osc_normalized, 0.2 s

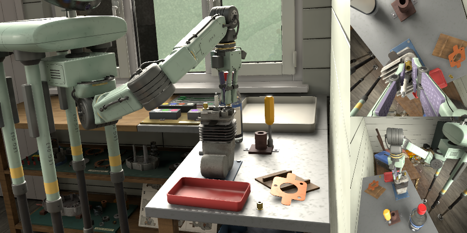R 559 255 236, 0 0 -100, 99 -15 0, 13. Base. Camera 1313 -813 536, -65 71 -26, 75 66 -8

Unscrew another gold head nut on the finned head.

[-0.006, 0.002, 0.000, -0.002, 0.000, -0.494, 0.53, 0.000, 0.000, 0.000]
